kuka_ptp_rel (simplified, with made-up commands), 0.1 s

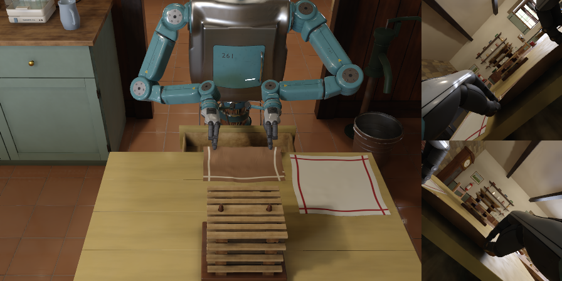R joints 32 29 -61 124 -36 -76 69, 512 -99 838, 62 0 -79, 79 0 62, 0, tips 16 40 123, 18 54 124, 6 45 63. L joints 70 34 -101 124 -22 -94 98, 512 97 840, 62 0 -79, -79 0 -62, 0, tips 15 -38 125, 17 -52 126, 6 -45 63. Torso joints 229. Base. Camera 1661 -116 1779, -78 0 -62, 0 100 0

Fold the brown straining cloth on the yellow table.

R: PTP_REL {A1 1.82, A2 -0.95, A3 1.59, A4 0.82, A5 5.17, A6 -2.85, A7 -2.98}
L: PTP_REL {A1 1.42, A2 0.56, A3 1.87, A4 0.90, A5 4.81, A6 0.72, A7 -1.42}
L: GRIP(0.1)
